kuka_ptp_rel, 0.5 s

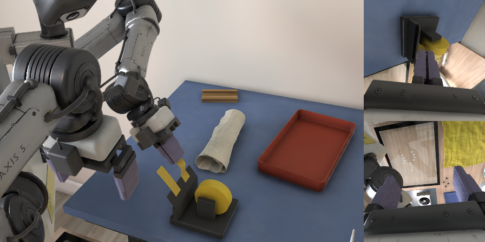R joints 22 118 33 134 150 -92 2, 203 -284 302, 12 17 -98, 80 -60 0, 94. L joints 119 21 -99 136 70 -65 -3, 366 -34 127, 49 -39 -78, 61 -48 63, 2. Torso joints 121. Base. Camera 226 -755 669, 18 83 -53, 97 -23 -3

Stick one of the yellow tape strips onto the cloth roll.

R: PTP_REL {A1 -0.05, A2 0.11, A3 0.07, A4 0.11, A5 0.11, A6 0.22, A7 0.07}
L: PTP_REL {A1 1.44, A2 0.69, A3 1.62, A4 -6.56, A5 5.44, A6 1.26, A7 -8.17}
L: GRIP(0.3)
